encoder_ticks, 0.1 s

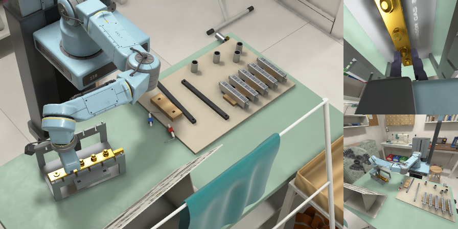R joints 2 87 -102 85 43 127 154, 515 -367 50, 0 0 -100, 96 -29 0, 20. Torso joints 518. Camera 1408 -803 1369, -48 45 -75, 66 75 3
2070,3042,892,3019,2541,3494,3799,20,518

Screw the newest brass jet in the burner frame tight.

2069,3037,900,3021,2542,3483,3773,27,518
